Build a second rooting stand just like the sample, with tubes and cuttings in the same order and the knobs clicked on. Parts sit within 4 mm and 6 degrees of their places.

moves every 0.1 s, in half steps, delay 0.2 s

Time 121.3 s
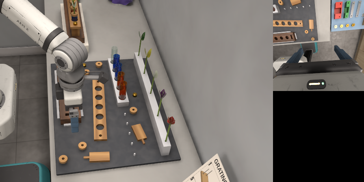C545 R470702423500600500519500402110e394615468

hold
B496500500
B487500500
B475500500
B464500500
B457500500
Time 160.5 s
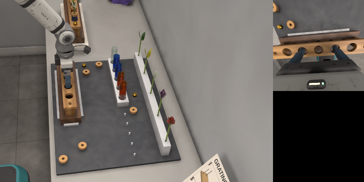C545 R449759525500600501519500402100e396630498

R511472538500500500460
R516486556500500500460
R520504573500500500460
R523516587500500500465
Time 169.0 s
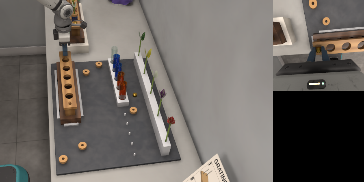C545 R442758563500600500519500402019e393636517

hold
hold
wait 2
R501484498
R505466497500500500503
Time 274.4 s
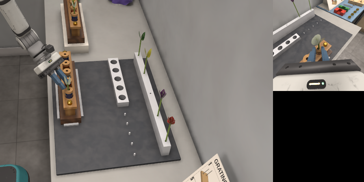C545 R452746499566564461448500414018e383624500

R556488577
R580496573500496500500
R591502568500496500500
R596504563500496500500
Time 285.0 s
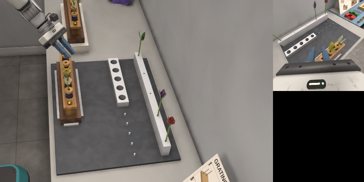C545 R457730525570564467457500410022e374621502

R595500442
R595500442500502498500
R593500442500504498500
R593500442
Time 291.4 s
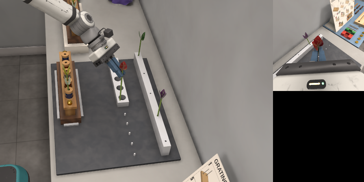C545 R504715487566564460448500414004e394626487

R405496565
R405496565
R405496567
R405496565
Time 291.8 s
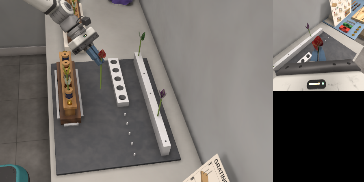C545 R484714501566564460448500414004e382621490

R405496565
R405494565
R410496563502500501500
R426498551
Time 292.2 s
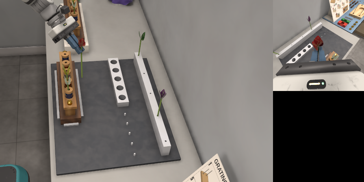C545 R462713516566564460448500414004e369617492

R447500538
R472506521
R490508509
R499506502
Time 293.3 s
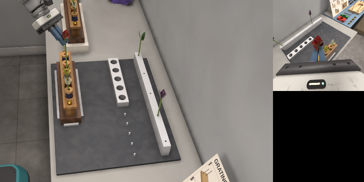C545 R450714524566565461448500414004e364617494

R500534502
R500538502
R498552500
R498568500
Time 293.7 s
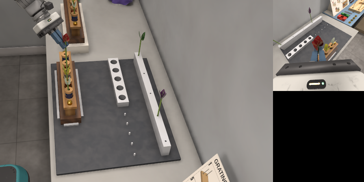C545 R450719525566564461448500414004e366618496

R500574500
R500574498502500500500
R497574497
R497572497502500500500
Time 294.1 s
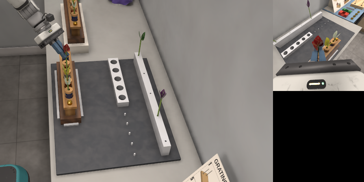C545 R450735525566564461448501414004e375623506

R500556500
R500536498502500500500
R498516499
hold
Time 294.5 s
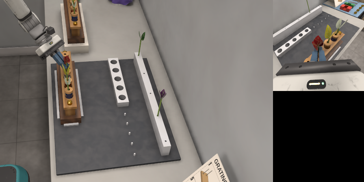C545 R450746525566564461448501414004e380627512

hold
hold
R500502500500500500514
hold
hold
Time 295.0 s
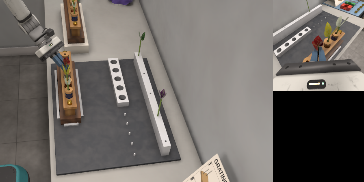C545 R449747524566564462448502414004e381628513

hold
hold
hold
R500498500
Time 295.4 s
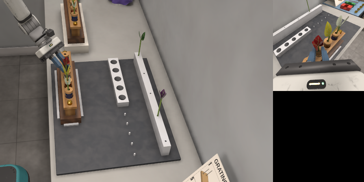C545 R450748524566564461448502414018e381629514

hold
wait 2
R486494510
R472488521500498500504
R474484537500494500500
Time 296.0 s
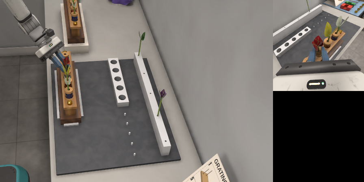C545 R450747524566564461448502414018e381629513

R490486552500492500500
R527490568500488500500
R558496576500486500500
R579498577500484500500
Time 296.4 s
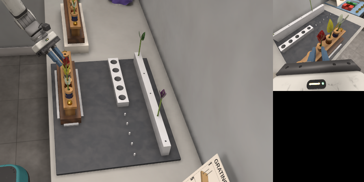C545 R445745532568564464451502413018e377628515

R587500571500484500500
R592500566500482500500
R594502563500482500500
R596502563500482500500
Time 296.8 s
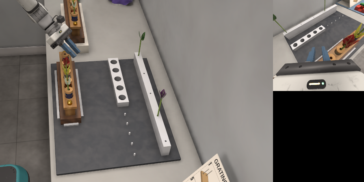C545 R460744547571564471461502408022e383633520

R598502563500482500500
R597502561500482498500
R597502561500482498500
R597502561500482500500
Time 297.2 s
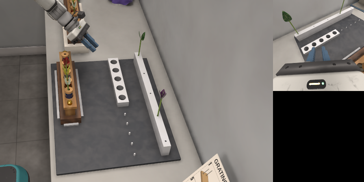C545 R480745560573565479472501404022e393641524

R597504561500482500500
R598504556500482498500
R593506553500484498500
R577506539502486500500
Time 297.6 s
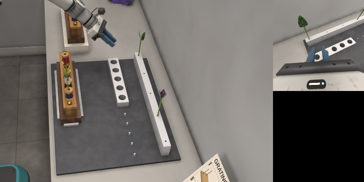C545 R500745573575565488484500401022e403652528

R556506525502490500500
R533502510
R517502504
R506500501500498500500
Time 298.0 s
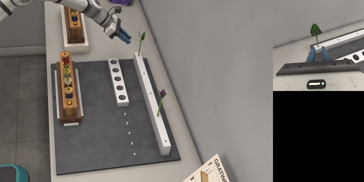C545 R517747582576565495493500400022e412664531

hold
hold
R500500500
hold
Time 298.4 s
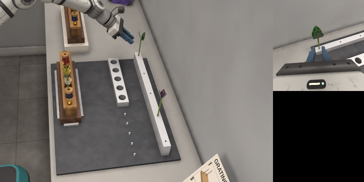C545 R518747582576565496494500400022e412665531

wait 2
R512504499501500498500
R526508498
R536512495
R538512497
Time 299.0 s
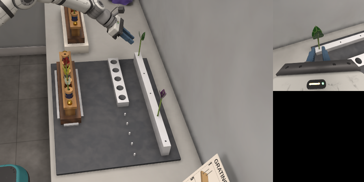C545 R519747582577564496494501400022e413665531

R531508499
R520506499
R510500500
hold
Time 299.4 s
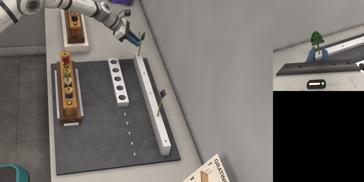C545 R527750581577564496494501400022e417672531

hold
R500500500500500500478
hold
hold
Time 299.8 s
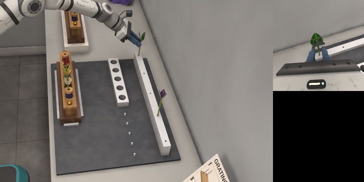C545 R528750581577564496494501400022e418673531

hold
hold
hold
hold
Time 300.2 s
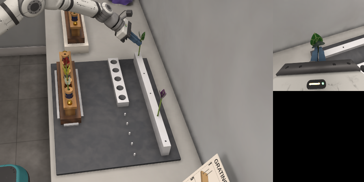C545 R528750581577564496494501400002e418673531

hold
hold
R500486500
R500464500
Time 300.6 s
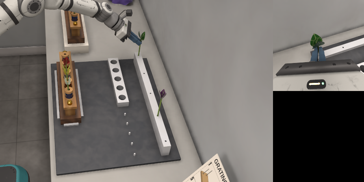C545 R528749581577564496494501400004e418673531

R500428500
R498408499
R498412499
R493430496
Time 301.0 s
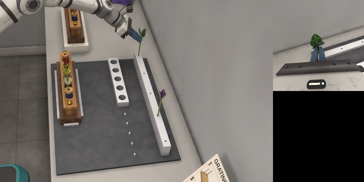C545 R528742581577564496495501400004e416669530

R469450483
R441462469
R420468458
R410474452
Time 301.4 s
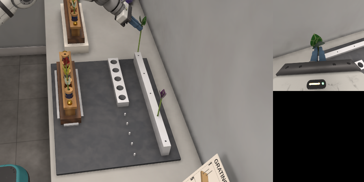C545 R525727580577564496494501400004e412660526

R406482451
R403484450
R403484450
R405484449
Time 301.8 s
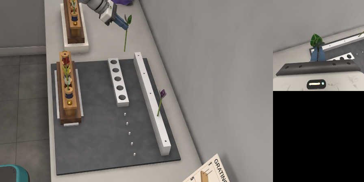C545 R508722570577563497495501400004e400642519

R405484449
R405484449
R405484449
R405486449
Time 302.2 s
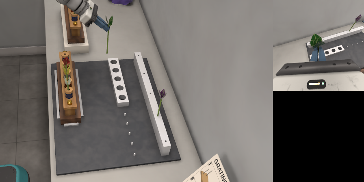C545 R488718560577563497495501400004e386629510

R405486449
R405484449
R408484451
R412486454499500502500
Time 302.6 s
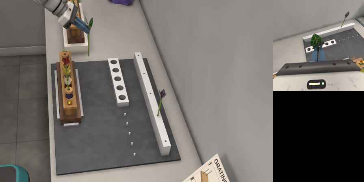C545 R468715550577563497495501400004e372620499

R431492463
R453496475
R476502487
R491506496
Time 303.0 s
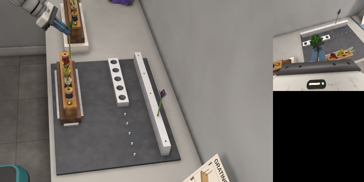C545 R450712540577564497495501400004e359615488

R498506500
hold
hold
hold
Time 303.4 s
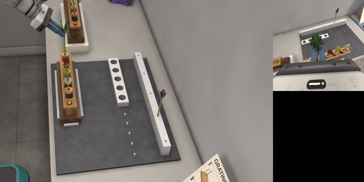C545 R447713538577564496495501400004e357615486

hold
R502512500
R502526500
R502536500500500498500
R502538500
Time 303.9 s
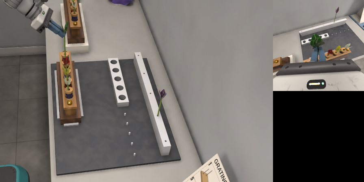C545 R447715538577564496495501400004e358615487

R500552500
R500566500
R500574502
R499576502
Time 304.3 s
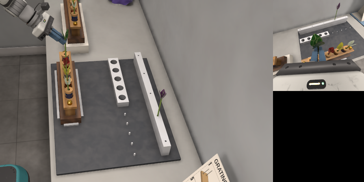C545 R447724538577563496495500400004e363616493

R498574500
R498570500
R500556500
R500538500
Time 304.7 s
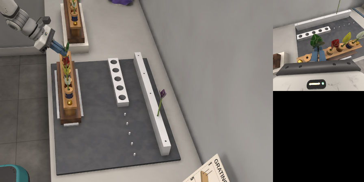C545 R447740539577563496495500400004e372621504

R500516500
hold
R498502499
hold
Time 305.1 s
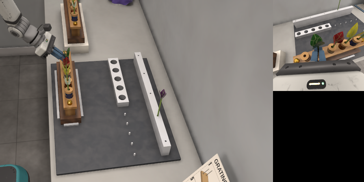C545 R447746539578563496495501400004e377626511

R500502500499500502514
R500502500499500502500
hold
hold
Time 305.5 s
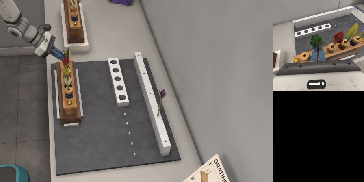C545 R447747539577563496495500400005e377626511

hold
hold
hold
hold
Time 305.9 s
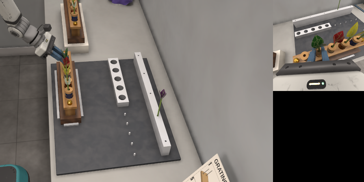C545 R447747539577564496495500400018e377626511

R482494500
R463486501500500500504
R444472499
R439460494
R453442485
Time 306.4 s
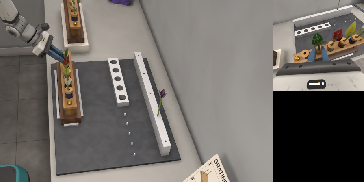C545 R444746539577564496495500400018e374624510

R480426476
R511416469
R534412463500502500500
R552414458500504500500
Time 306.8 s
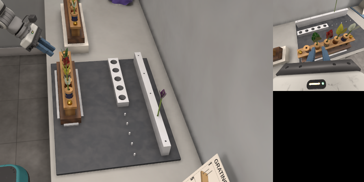C545 R434734536577563496495500400022e363618498

R564422458500508500500
R573440455500510500500
R580462458500510500500
R587490460500510498500
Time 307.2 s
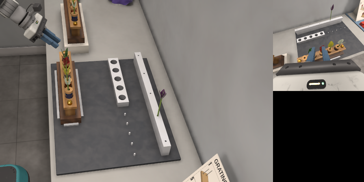C545 R444717528577564494492501400022e355614482

R591514461500510498500
R596530462498510500500
R598534462500510500500
R600534461500510498500
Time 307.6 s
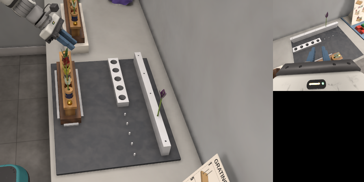C545 R461713519576564489485501401022e361615484

R598534462500510498500
R598534462500510500500
R598534464500510500500
R598536464500510500500
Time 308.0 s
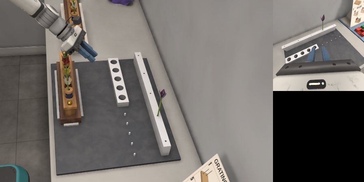C545 R482720511575564483478500402022e378619489

R598538464500510500500
R596540462500510498500
R596542464500510498500
R595546466500508500500
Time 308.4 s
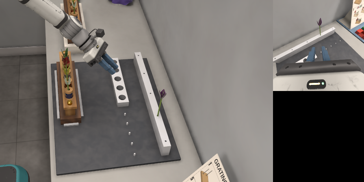C545 R502727503573564478471500404022e395628491

R593552469500508500500
R585560471502510500500
R578562475501510498500
R563550478500508498500
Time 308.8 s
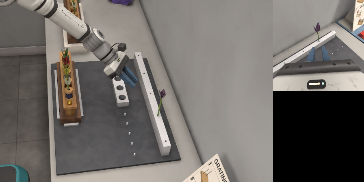C545 R522736495572564473465500406022e412639491

R545532483
R527514491500502500500
R515506494
hold
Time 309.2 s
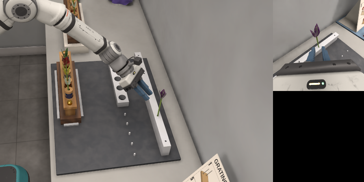C545 R536746490570564469459500409022e423652491

hold
hold
hold
hold
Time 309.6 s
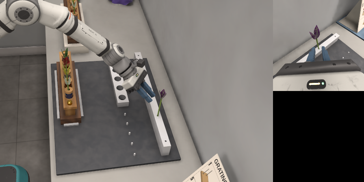C545 R538747489570564469459500409022e425653491

R512504499498500500500
R524508496496500501500
R534512489
R537512485
R530508487
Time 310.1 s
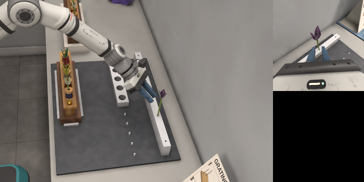C545 R540748489570564468459499409022e426656491

R520506491
R509502496
hold
R500500500
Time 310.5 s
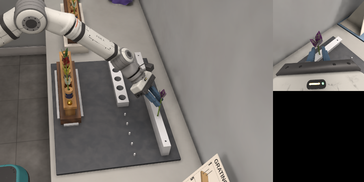C545 R547750486570564468459498409022e430661490

R500498500500500500478
hold
hold
hold
hold
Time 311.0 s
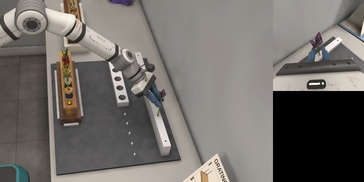C545 R547750486570564468459499409020e430661490

hold
hold
hold
R500480500
R500454500
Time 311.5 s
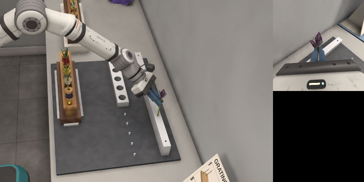C545 R547750486570564468459499409004e430661490

R500420500
R498400500
R494400501
R487410507
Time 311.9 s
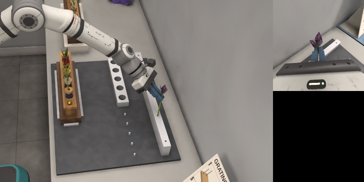C545 R547741486570564468459499409004e428657489

R466426523
R441440537
R420454551
R409468557
